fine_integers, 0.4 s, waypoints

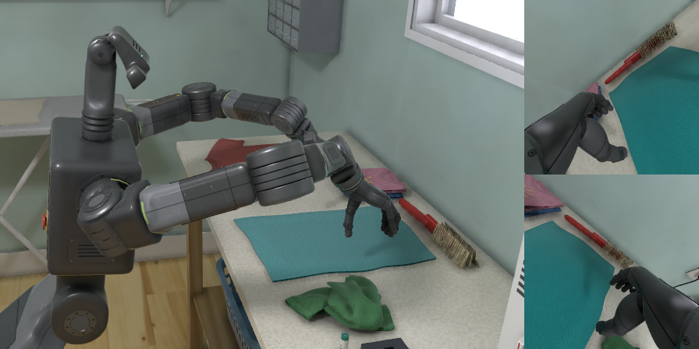R 610 -125 953, 2 0 -100, 100 -1 2, 74, tips 15 2 124, 21 91 125, 4 91 125, -13 91 122, -27 91 108. L 610 123 952, 2 0 -100, -100 0 -2, 74, tips 15 -2 124, 21 -91 125, 4 -91 125, -12 -92 122, -27 -91 108. Base. Camera -1 -1268 1638, 27 87 -40, 96 -28 3
60977,-12546,95255,22192,22076,190,7354,1483,228,12423,2083,9092,12547,359,9072,12482,-1300,9106,12206,-2688,9122,10844,61022,12277,95170,-22065,22125,-240,7394,1493,-218,12406,2095,-9089,12507,445,-9136,12487,-1211,-9193,12165,-2737,-9136,10812,0,0,0

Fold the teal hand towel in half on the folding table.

59859,-13030,88682,22192,22080,178,7366,1490,230,12424,2076,9084,12536,354,9091,12483,-1296,9125,12205,-2716,9338,10827,58787,11551,88615,-22063,22122,-240,7394,1508,-187,12404,2090,-9108,12506,447,-9155,12489,-1207,-9213,12164,-2729,-9155,10805,-3,4,0
